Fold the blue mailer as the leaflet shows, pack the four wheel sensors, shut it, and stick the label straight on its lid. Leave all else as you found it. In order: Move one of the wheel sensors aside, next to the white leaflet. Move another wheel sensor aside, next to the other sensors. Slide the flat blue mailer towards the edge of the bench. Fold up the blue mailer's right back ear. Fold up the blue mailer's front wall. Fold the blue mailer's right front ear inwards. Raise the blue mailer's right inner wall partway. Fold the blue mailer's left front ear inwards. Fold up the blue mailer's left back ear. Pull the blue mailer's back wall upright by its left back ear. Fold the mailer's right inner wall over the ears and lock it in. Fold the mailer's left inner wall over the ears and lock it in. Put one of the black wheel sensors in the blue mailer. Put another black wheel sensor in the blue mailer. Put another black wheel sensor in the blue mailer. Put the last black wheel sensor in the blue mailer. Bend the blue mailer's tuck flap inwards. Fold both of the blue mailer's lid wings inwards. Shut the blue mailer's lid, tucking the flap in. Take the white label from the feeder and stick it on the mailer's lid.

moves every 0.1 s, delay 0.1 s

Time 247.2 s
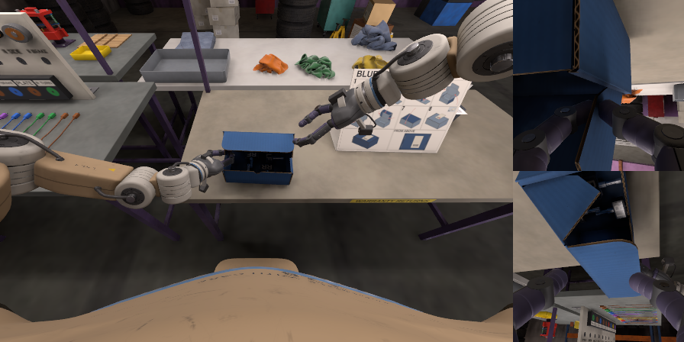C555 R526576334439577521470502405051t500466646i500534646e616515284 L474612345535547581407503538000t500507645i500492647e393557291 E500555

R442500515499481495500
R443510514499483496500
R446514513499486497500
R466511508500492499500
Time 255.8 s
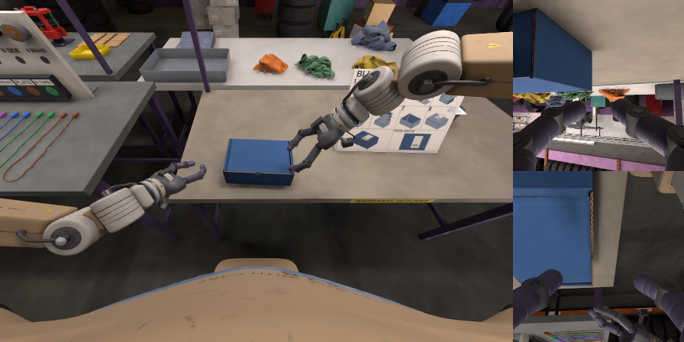C556 R525595326443582498495495400059t500462645i500538646e607520292 L452609328535547581408504538020t500519646i500482647e373559270 E500555

R503499499 B497474506
B496466507
B495459509
B495454510
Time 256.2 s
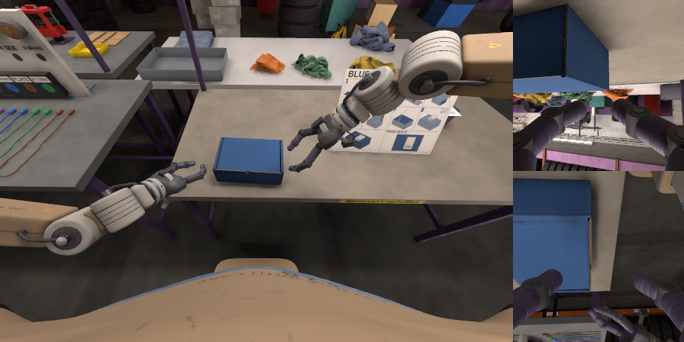C555 R525595326442582498495495400059t500462645i500538646e606520292 L452609328535547581408503538020t500519646i500482647e371559270 E500555

B494447511
B493441512
B493437514
B493435514
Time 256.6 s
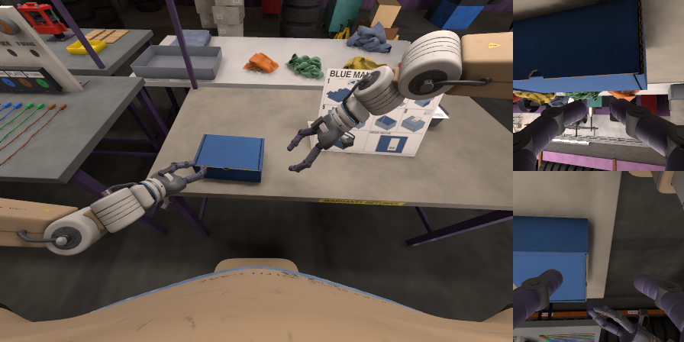C555 R525595326442582498495495400059t500462645i500538646e604520292 L452609328535547581408503538020t500519646i500482647e370559271 E500555

B492432515
B492428515
B492428515
B492428516
